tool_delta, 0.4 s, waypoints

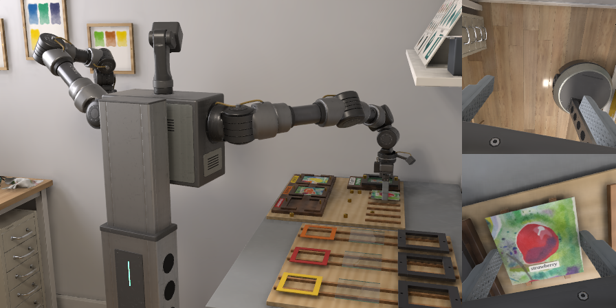R 563 618 1923, 0 100 0, -29 0 -96, 99. L -528 419 2260, 0 100 0, 89 0 -45, 110. Base. Camera 650, 0 23 97, 100 1 0

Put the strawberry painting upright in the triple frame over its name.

R468512455500500498496 B500500500
